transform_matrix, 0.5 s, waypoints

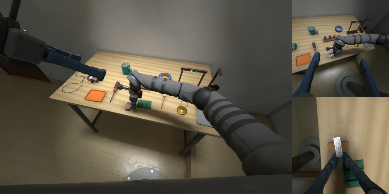R 538 69 20, 2 14 -99, 99 -13 0, 10. L 392 168 445, 49 -47 -73, -66 -75 4, 124. Camera 97 -2 642, 64 -2 -77, -3 -100 0
right matrix: 0.125 0.992 0.020 0.538 0.983 -0.126 0.137 0.069 0.138 0.002 -0.990 0.020; gripper: 0.010
left matrix: 0.565 -0.664 0.489 0.392 -0.466 -0.747 -0.475 0.168 0.681 0.040 -0.731 0.445; gripper: 0.124

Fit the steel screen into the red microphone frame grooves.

right matrix: 0.099 0.995 0.017 0.539 0.972 -0.100 0.215 0.065 0.215 -0.004 -0.977 0.043; gripper: 0.000
left matrix: 0.529 -0.703 0.476 0.410 -0.482 -0.710 -0.513 0.164 0.699 0.042 -0.714 0.426; gripper: 0.084
